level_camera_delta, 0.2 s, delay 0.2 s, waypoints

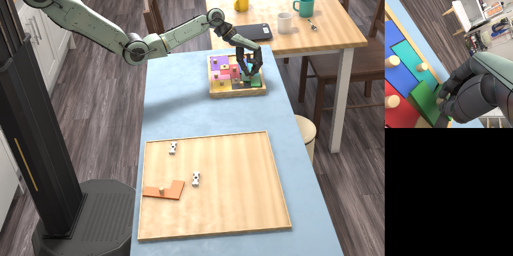R 150 983 1605, 4 92 -40, 100 -2 7, 0, tips 20 44 148, 32 66 150, 8 61 149, -13 50 71. Base. Camera 1848, -5 61 79, 100 9 0

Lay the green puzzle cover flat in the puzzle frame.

R499508499500496500499t499505499i499494498m500499499r500500500 B500500500
